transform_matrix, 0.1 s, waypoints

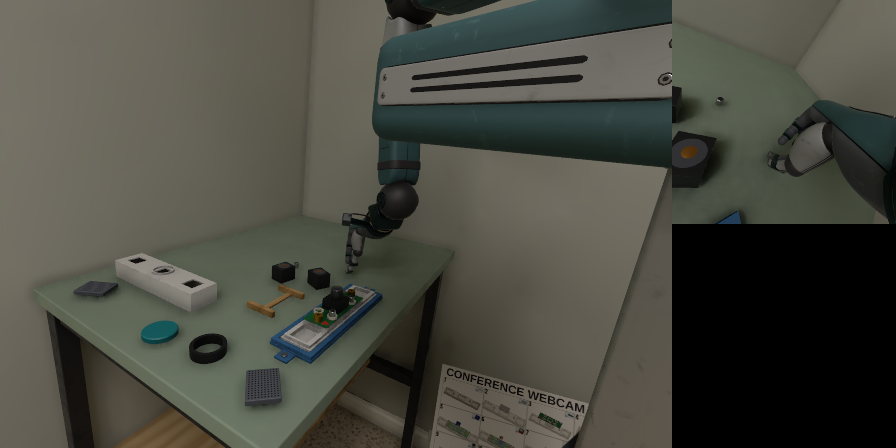R 503 -86 830, 19 10 -98, 90 -42 13, 11, tips 15 29 125, 15 65 126, 6 44 75. Base. Camera -107 387 1133, 79 -55 -26, -55 -83 8
matrix: 0.397 0.899 0.185 0.503 0.902 -0.420 0.103 -0.086 0.170 0.126 -0.977 0.830; gripper: 0.011; thumb: 0.015 0.029 0.125; index: 0.015 0.065 0.126; middle: 0.006 0.044 0.075
base: 0.000 0.000 0.000

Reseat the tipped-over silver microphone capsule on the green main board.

matrix: 0.562 0.799 0.214 0.502 0.764 -0.601 0.237 -0.088 0.318 0.030 -0.948 0.830; gripper: 0.010; thumb: 0.015 0.028 0.125
base: 0.000 0.000 0.001
